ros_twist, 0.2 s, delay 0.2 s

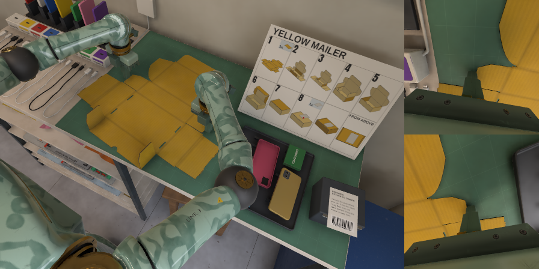R 631 -160 14, 4 -3 -100, -6 -100 3, 0. L 668 220 12, 0 3 -100, -11 -99 -3, 0. Base. Camera 171 -353 747, 49 23 -84, 51 -85 7

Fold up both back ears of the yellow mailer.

right_twist: {linear: {x: -0.001, y: 0.022, z: 0.067}, angular: {x: -0.07, y: -0.38, z: 0.00}}
right_gripper: {position: 0.000}
left_twist: {linear: {x: 0.000, y: 0.000, z: 0.000}, angular: {x: 0.00, y: 0.00, z: 0.00}}
left_gripper: {position: 0.000}
cmd_vel: {linear: {x: 0.000, y: 0.000}, angular: {z: 0.00}}
